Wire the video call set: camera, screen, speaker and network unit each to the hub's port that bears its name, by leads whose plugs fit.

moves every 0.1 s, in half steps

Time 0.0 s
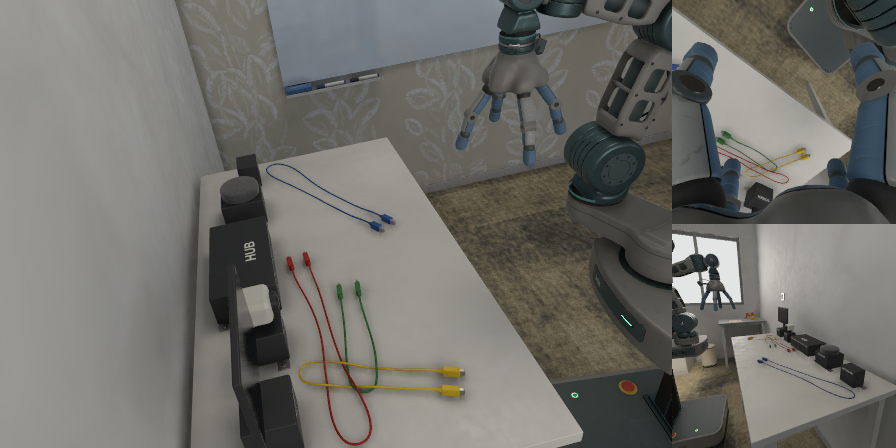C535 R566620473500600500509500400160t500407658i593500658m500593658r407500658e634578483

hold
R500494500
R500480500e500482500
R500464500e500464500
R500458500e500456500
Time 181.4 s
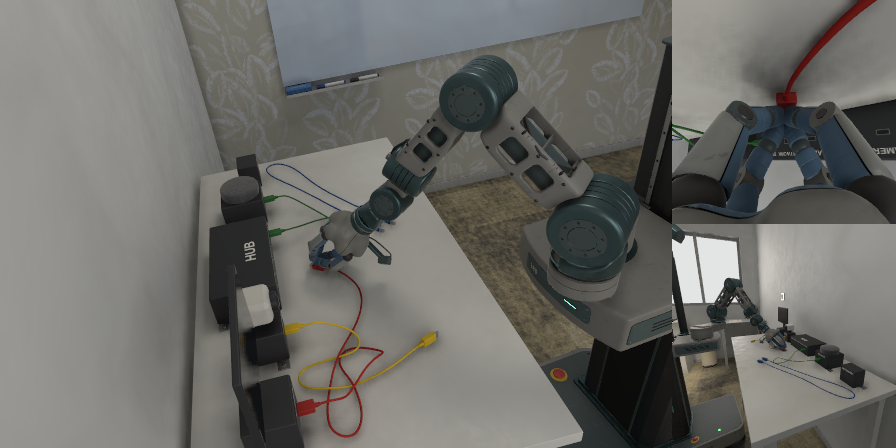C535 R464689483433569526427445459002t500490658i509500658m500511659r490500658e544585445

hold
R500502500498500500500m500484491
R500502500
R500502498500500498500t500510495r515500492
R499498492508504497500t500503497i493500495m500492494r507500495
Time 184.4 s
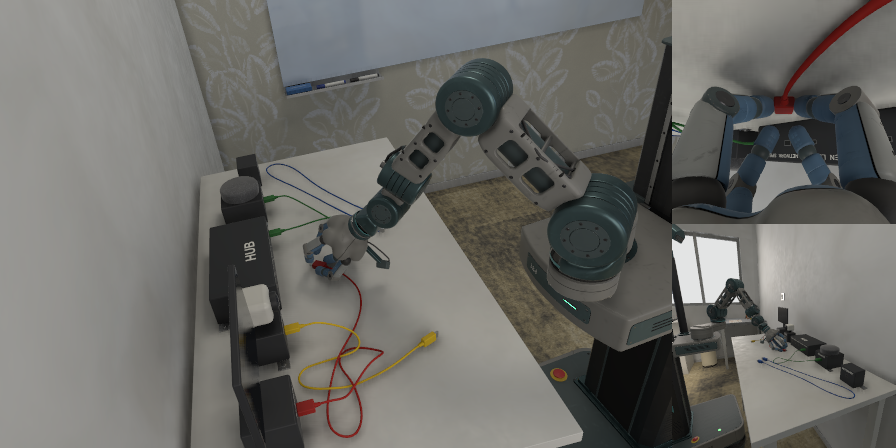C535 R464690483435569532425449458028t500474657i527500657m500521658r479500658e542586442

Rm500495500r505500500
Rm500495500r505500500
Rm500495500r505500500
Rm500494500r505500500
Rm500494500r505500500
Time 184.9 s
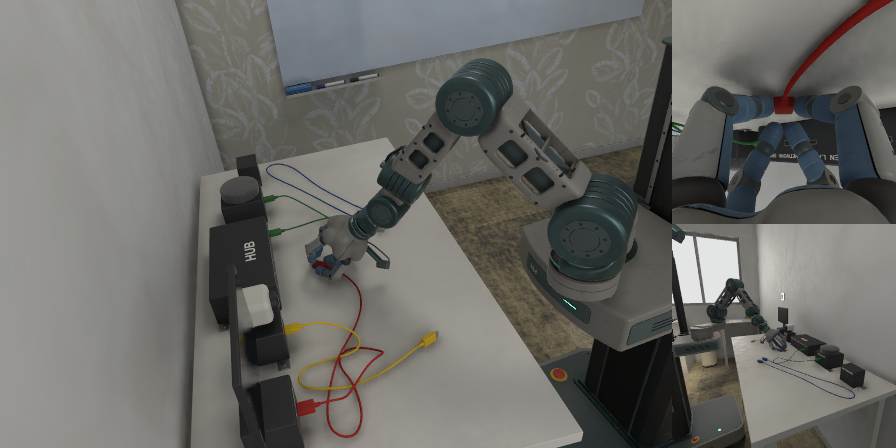C535 R464690483435569532425449458020t500474657i527500657m500513658r487500658e542586442

Rm500494500r505500500
Rm500494500r506500500
Rr506500499
Rt500514493i479500490m500476484r523500485
Rt500528483i459500473m500458462r542500463
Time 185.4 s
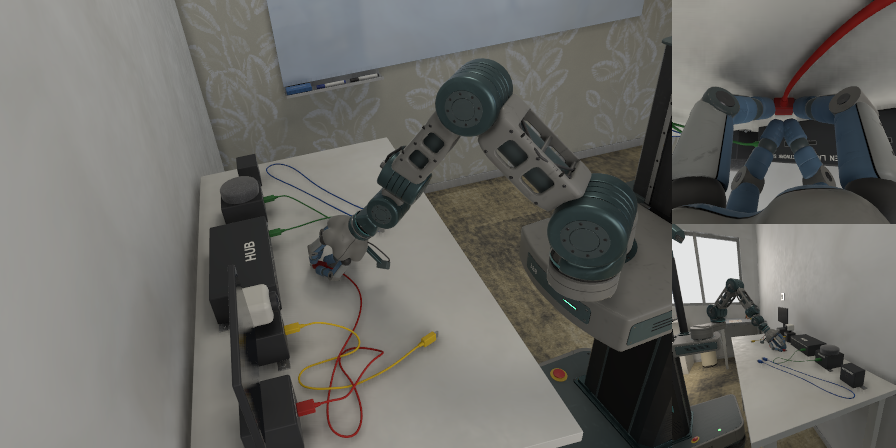C535 R464690483435569532425449459015t500475656i525500656m500509659r490500659e542586442

Rt500533479i453500464m500453452r547500453
Rt500526485i460500472m500459462r541500463
R500500500t500520490i467500479m500466471r534500471
R500502500t500514494i474500486m500473480r527500480
hold
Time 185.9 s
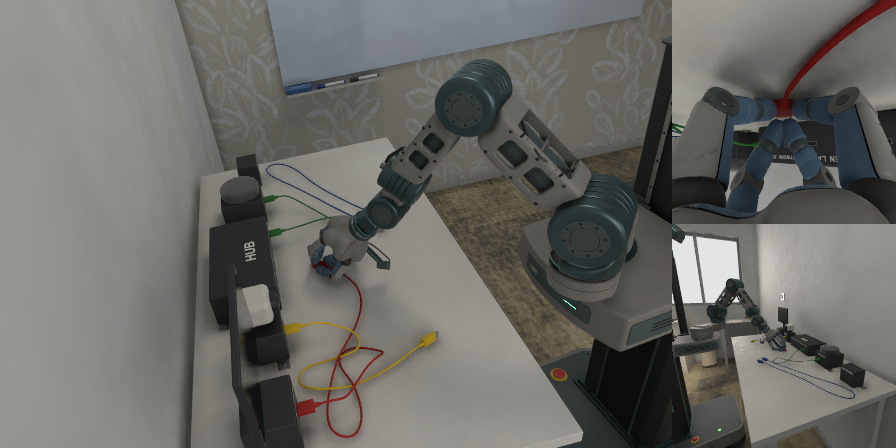C535 R464690483435569532425449459011t500477655i524500656m500508657r491500657e542586442

R500502500i474500486
hold
R500502500
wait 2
Rt500519490i469500481m500467474r533500474
R500504500t500523487i464500476m500463467r538500468
Rt500527484i459500471m500459461r542500462
Rt500530481i456500465m500455454r545500455
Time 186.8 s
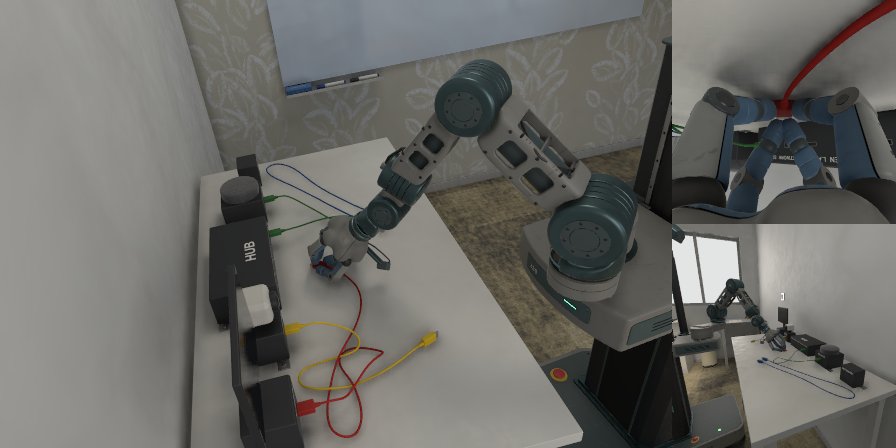C535 R464691483435569532425449459010t500477655i523500656m500507657r491500657e542586442

Rt500533478i452500459m500453448r548500448
Rt500533481i451500457m500465470r535500471
Rm500505501r497500501
Rt500527485i456500466
Rr498500500
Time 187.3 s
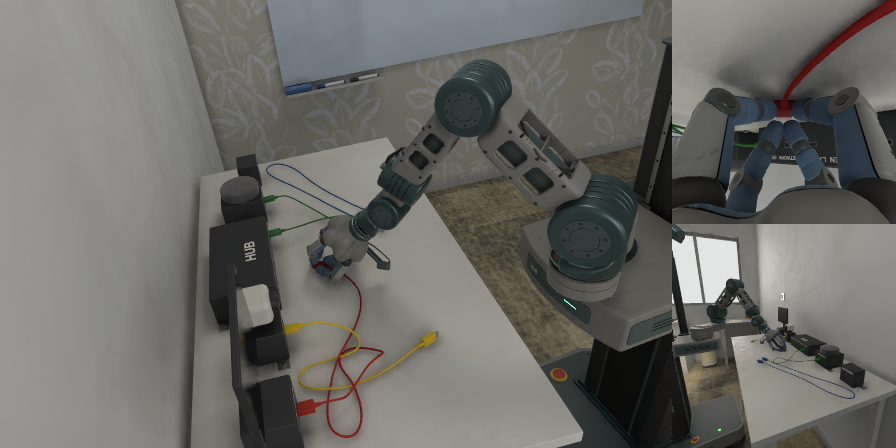C535 R464691483435569532425449459014t500478656i523500655m500510658r488500658e542586442

R498502500t500528484
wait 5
R500492500
R500480500
R500464500
R500458500
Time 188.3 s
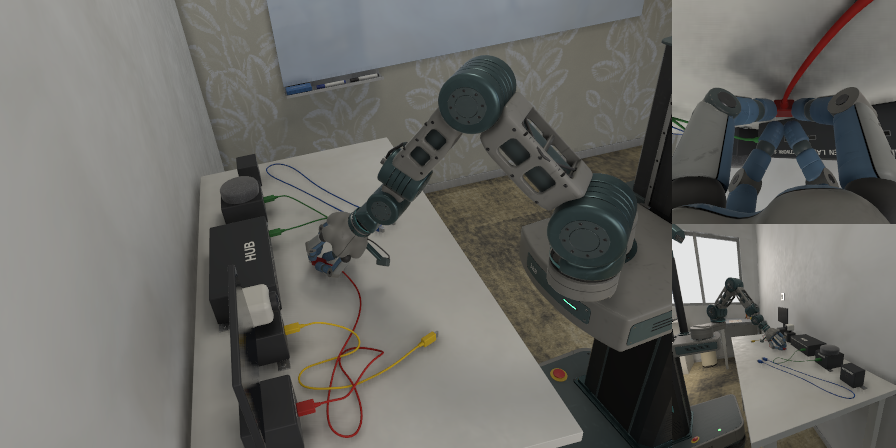C535 R464688483435569532425449459015t500478656i523500656m500512658r487500658e544584441

R498468500
hold
hold
hold
R497488496500490500500
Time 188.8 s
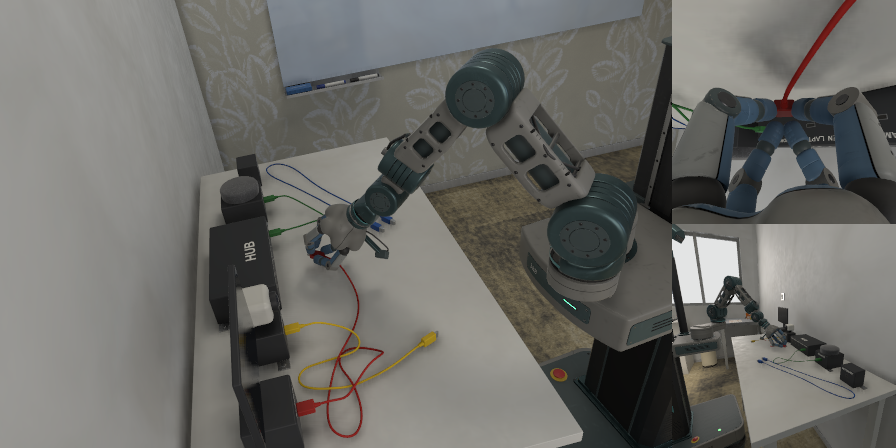C535 R464683483435569532425449458015t500478656i523500656m500512658r487500658e546581439

R496478491500480500500
R494472487500470500500
R493470485500462500500
R491470485500458500500e517496527
R490472488500458500500e511502528
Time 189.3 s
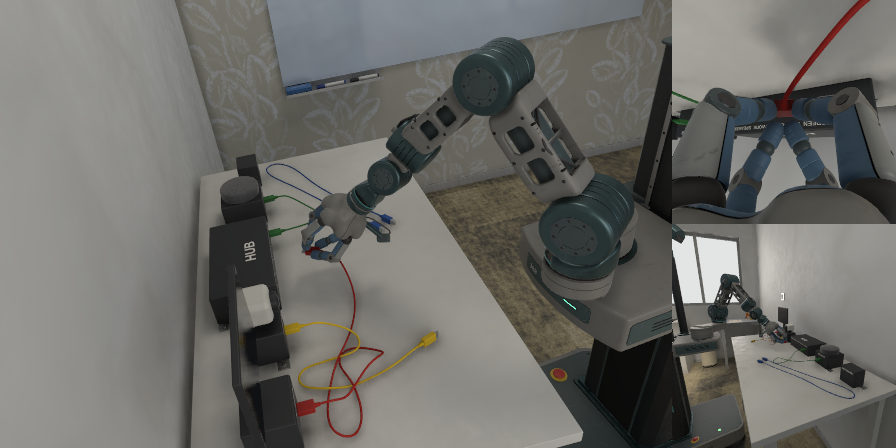C535 R462676479429569513439449439015t500478656i523500656m500512658r487500658e550579444

R485474486500458500500
R481478487500458500500
R476486490498462500500
R474496490498470500500
R472502493500480500500
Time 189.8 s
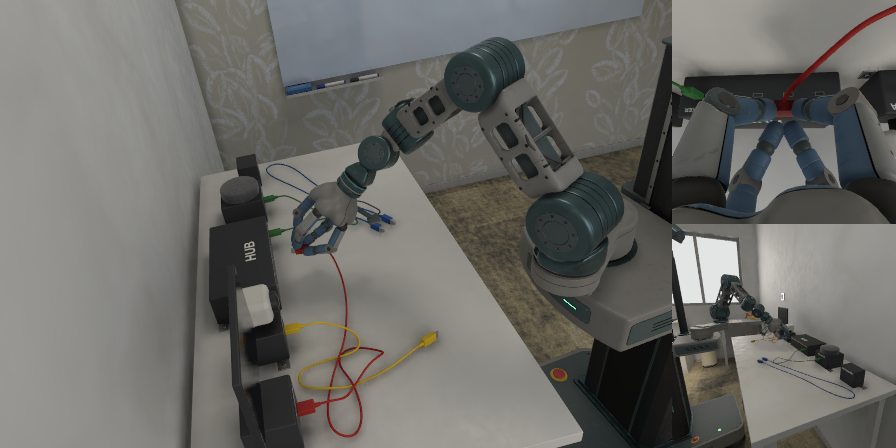C535 R458671475429570490461449423015t500478656i523500656m500512658r487500658e547581452

R474504492500488500500
R485502497
hold
hold
hold
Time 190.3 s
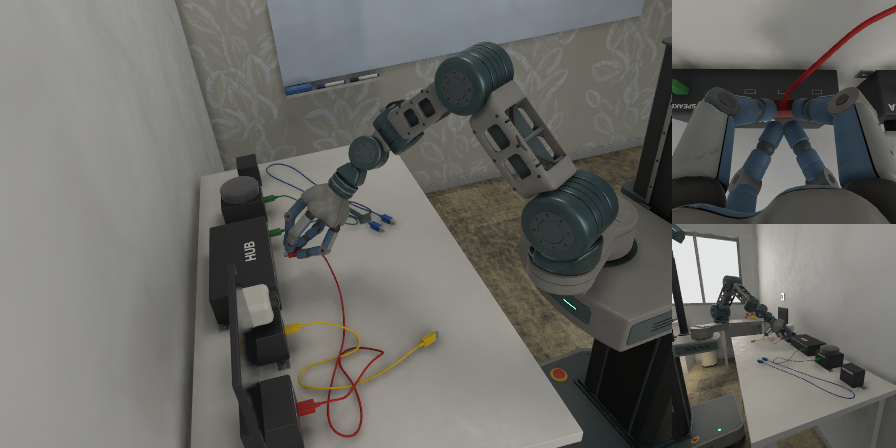C535 R454672474430570485467450420015t500478656i523500656m500512658r487500658e544583454

R496510501
R494522499
R489534498500498498500
R485538497
R484532499
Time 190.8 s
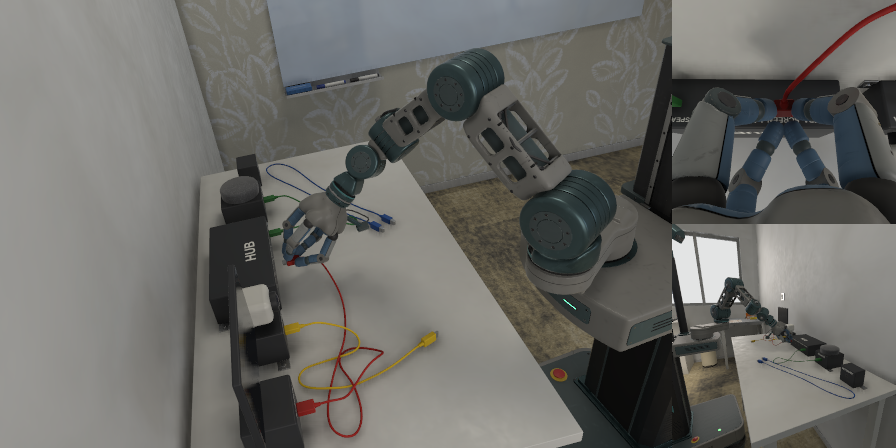C535 R452677473431570484467450420015t500478656i523500656m500512658r487500658e541586456

R485522497500498500500
R489514496
R491506497
hold
hold
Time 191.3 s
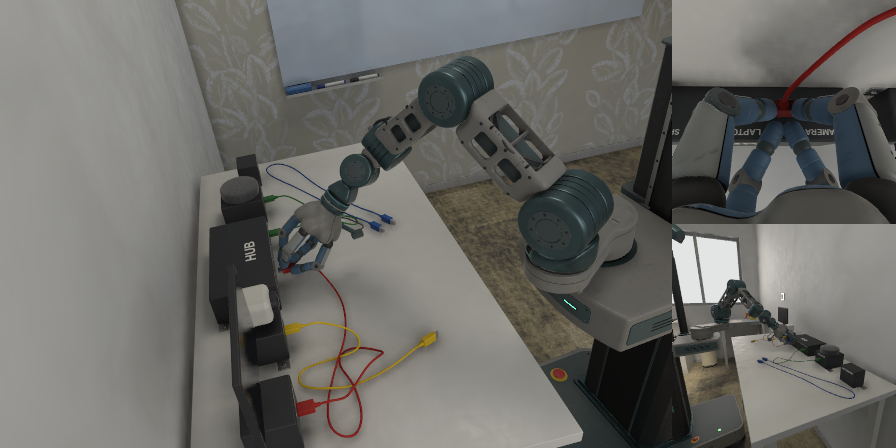C535 R449681473431570483468450420015t500478656i523500656m500512658r487500658e538589458

hold
R496500501
R492502499502500498500
R489502498
R489502498
R489502498
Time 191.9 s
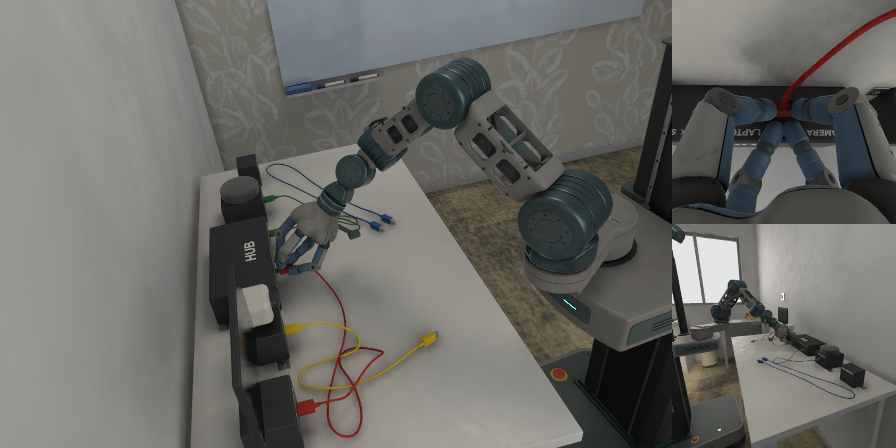C535 R447682473432571484468450419015t500478656i523500656m500512658r487500658e536589457

R489502496498500502500
R489502496499500504500
R489502494
hold
hold
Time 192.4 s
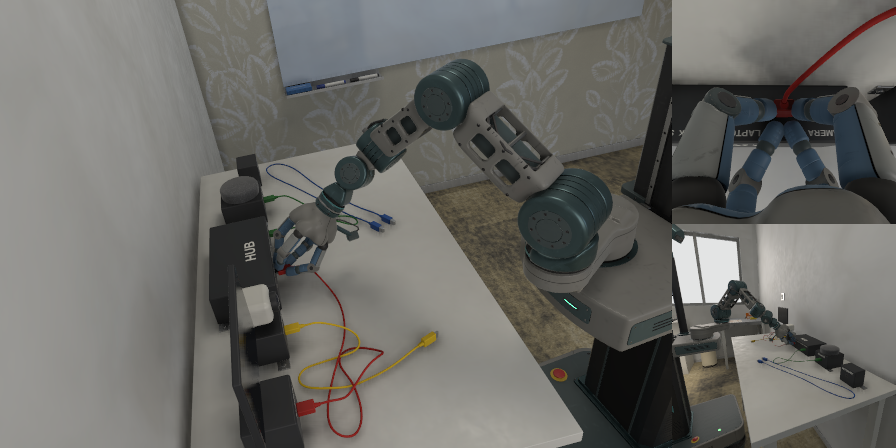C535 R446682472431570484468450420015t500478656i523500655m500512658r487500658e536590457

R493502497496500509500
R496502499493500518500
R498502498493498519500
R498500498495498519500
R493500495496500513500
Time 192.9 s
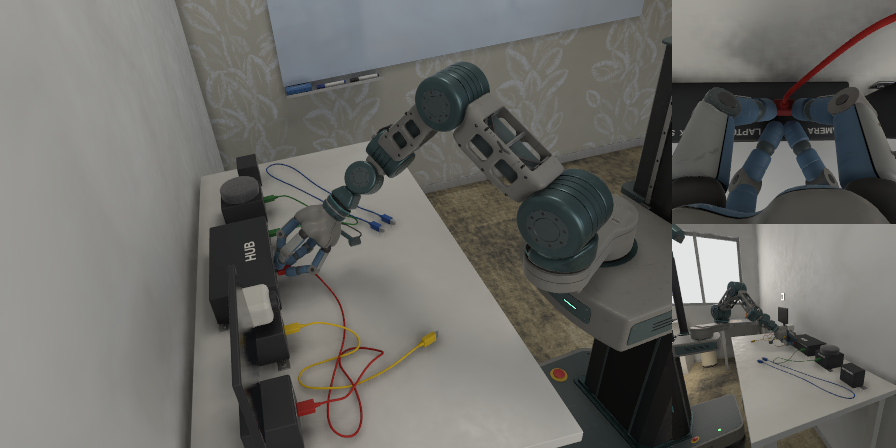C535 R446682473424562481474443422015t500478656i523500656m500512658r487500658e537593461

R486500492
R480498491
R476498488
R474498489
R474500489
